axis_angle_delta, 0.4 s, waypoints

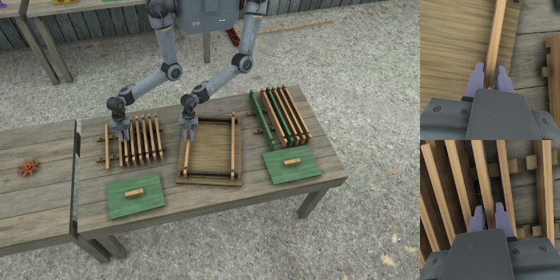R 370 -541 70, 34 0 -94, 0 -100 0, 21. L 461 -201 84, 48 -13 -86, -27 -96 0, 24. Base. Camera 1382 -291 1390, -56 13 -82, 22 98 0

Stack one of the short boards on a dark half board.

right position: 0.0 0.0 0.0; gripper: 0.0
left rotation: 0.14 0.99 0.04 0.1
